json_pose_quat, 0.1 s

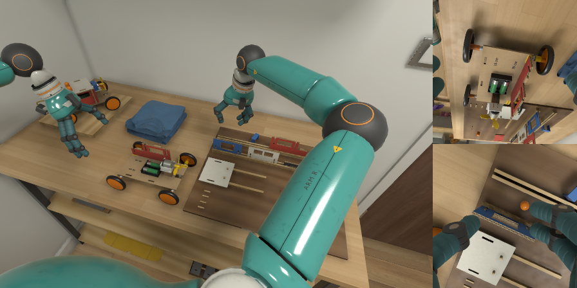R 635 -247 146, 20 14 -97, 19 -98 -10, 47, tips 0 -32 145, 12 31 146, -12 32 146. L 519 159 164, -2 -34 -94, 100 -9 1, 120, tips 0 69 145, 12 -68 146, -12 -68 146. Base. Camera 40 -194 621, 71 -1 -71, 2 -100 3
{"right": {"position": [0.635, -0.247, 0.146], "rotation": [0.059, -0.989, -0.088, -0.106], "gripper": 0.047, "thumb": [0.000, -0.032, 0.145], "index": [0.012, 0.031, 0.146], "middle": [-0.012, 0.032, 0.146]}, "left": {"position": [0.519, 0.159, 0.164], "rotation": [0.121, 0.727, 0.663, -0.127], "gripper": 0.120, "thumb": [0.000, 0.069, 0.145], "index": [0.012, -0.068, 0.146], "middle": [-0.012, -0.068, 0.146]}, "base": [0.000, 0.000, 0.000]}

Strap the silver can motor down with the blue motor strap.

{"right": {"position": [0.645, -0.278, 0.145], "rotation": [0.066, -0.968, -0.209, -0.119], "thumb": [0.000, -0.033, 0.145]}, "left": {"gripper": 0.119}}
